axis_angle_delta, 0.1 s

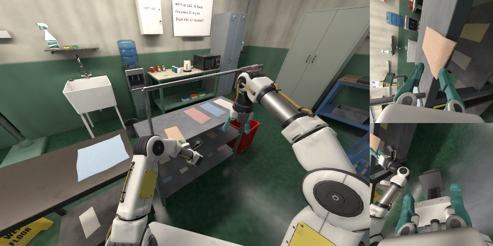R 454 -105 1150, 0 0 -100, 0 -100 0, 72. L 598 164 857, 74 60 -31, -24 -20 -95, 29. Head 12 36. Camera 28 18 1466, 79 17 -59, 21 -98 0

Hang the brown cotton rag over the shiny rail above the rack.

right position: 0.0 0.0 0.0; rotation: 0.46 -0.89 0.05 0.1
left position: -0.4 -2.3 -1.8; rotation: 0.64 -0.75 0.17 8.6; gripper: 6.9
